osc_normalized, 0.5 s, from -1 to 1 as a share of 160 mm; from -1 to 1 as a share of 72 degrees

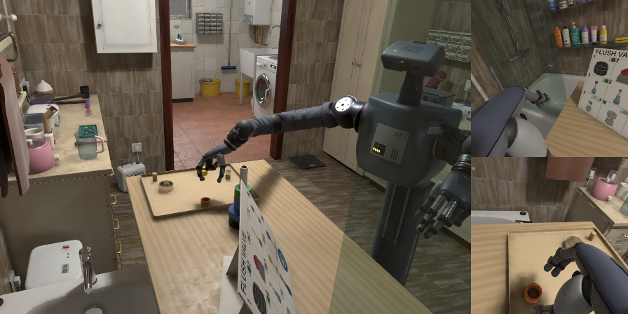R 609 -387 102, 30 29 -91, 68 -73 -1, 49, tips 15 15 125, 24 79 125, 6 79 125, -10 40 66, -22 39 59. L 529 341 291, 41 -26 -88, -83 -51 -23, 96, tips 15 13 123, 24 -105 124, 6 -106 125, -10 -40 66, -21 -39 59. Base. Camera 1275 635 727, -55 -73 -40, -81 59 4

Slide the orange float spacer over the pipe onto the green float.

[0.073, -0.026, -0.301, -0.004, 0.002, -0.007, -0.02, 0.000, 0.000, 0.000, 0.000, 0.000, 0.000, 0.000, 0.000, 0.000, 0.000, 0.000, 0.000, 0.000, 0.000, 0.000, 0.000, 0.000, 0.000, 0.000, 0.000, 0.000, -1.00, 0.000, 0.000, 0.000, 0.000, 0.000, 0.000, 0.000, 0.000, 0.000, 0.000, 0.000, 0.000, 0.000, 0.000, 0.000, 0.000, 0.000, 0.000]
